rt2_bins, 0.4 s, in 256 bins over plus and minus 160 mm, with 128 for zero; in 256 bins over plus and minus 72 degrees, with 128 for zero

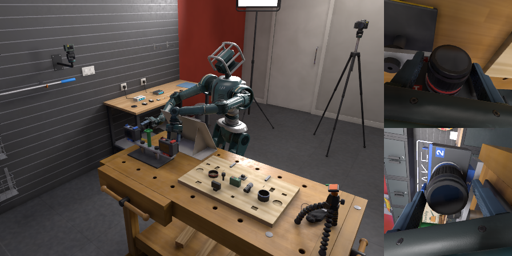R 731 -103 139, 93 37 -1, 13 -34 -93, 72. L 634 233 141, 24 25 -94, -36 92 15, 72. Base. Camera 1348 1716 969, -46 -79 -40, -86 50 -1

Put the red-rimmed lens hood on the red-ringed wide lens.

0 99 117 129 125 127 129 82 120 119 161 128 128 128 88 128 128 128
